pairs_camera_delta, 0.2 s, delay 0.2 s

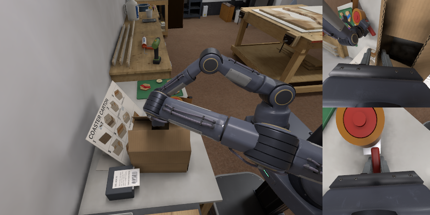R 52 38 1055, 27 46 85, 75 45 -48, 22. L -9 38 720, 3 21 98, 2 98 -21, 30. Base. Camera 1591, -3 -74 -68

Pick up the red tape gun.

R: position x=+0 y=+2 z=+3 rotation rx=-0.5 ry=-0.3 rz=+0.4 grip=+23 | L: position x=+0 y=+1 z=+1 rotation rx=+0.5 ry=-0.3 rz=+0.3 grip=-30 | base forward=+0 left=+0 turn_left=+0.0
